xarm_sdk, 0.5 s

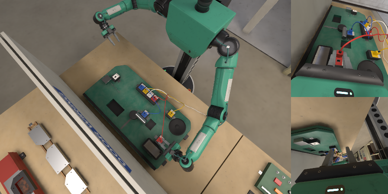R 389 -454 207, -2 75 -67, -100 -1 2, 42. L 694 348 164, 1 -83 -56, -100 -2 0, 21. Base. Camera 788 293 1145, -23 -24 -94, -71 71 0
right.set_servo_cartesian([389.2, -454.1, 206.9, 178.5, 48.2, -90.4])
right.set_gripper_position(322)
left.set_servo_cartesian([693.9, 348.3, 164.3, 179.9, -55.7, -88.9])
left.set_gripper_position(161)
base.move(0.0, 0.0, 0.0)

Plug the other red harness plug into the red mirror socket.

right.set_servo_cartesian([389.4, -454.1, 206.9, 178.5, 48.3, -90.4])
left.set_servo_cartesian([690.3, 347.1, 139.7, 179.1, -55.6, -88.2])
left.set_gripper_position(0)
base.move(0.1, 0.0, 0.0)
